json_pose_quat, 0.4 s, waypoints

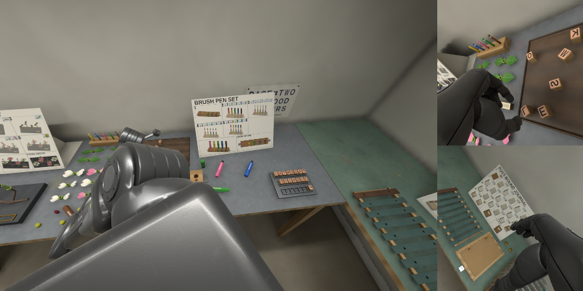R 441 -411 481, 0 0 -100, 100 0 0, 96, tips 15 -12 123, 21 106 124, 4 106 125, -13 107 122, -28 104 102. L -57 654 76, -18 -5 -98, 21 -98 1, 15, tips 15 -26 124, 15 -68 125, 7 -43 74, -10 -40 66, -22 -39 60. Base. Head 57 48. Camera 31 65 671, 37 55 -75, 83 -55 0
{"right": {"position": [0.441, -0.411, 0.481], "rotation": [0.001, 0.708, 0.707, 0.002], "gripper": 0.096, "thumb": [0.015, -0.012, 0.123], "index": [0.021, 0.106, 0.124], "middle": [0.004, 0.106, 0.125], "ring": [-0.013, 0.107, 0.122], "little": [-0.028, 0.104, 0.102]}, "left": {"position": [-0.057, 0.654, 0.076], "rotation": [0.014, 0.990, 0.103, -0.091], "gripper": 0.015, "thumb": [0.015, -0.026, 0.124], "index": [0.015, -0.068, 0.125], "middle": [0.007, -0.043, 0.074], "ring": [-0.010, -0.040, 0.066], "little": [-0.022, -0.039, 0.060]}, "base": [0.000, 0.000, 0.000], "head": [0.987, 0.845]}

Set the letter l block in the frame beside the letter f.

{"right": {"position": [0.442, -0.412, 0.481], "rotation": [0.001, 0.708, 0.707, 0.001]}, "left": {"position": [-0.064, 0.657, 0.026], "rotation": [0.013, 0.987, 0.129, -0.094], "thumb": [0.015, -0.025, 0.124], "middle": [0.007, -0.044, 0.074], "little": [-0.021, -0.039, 0.060]}}
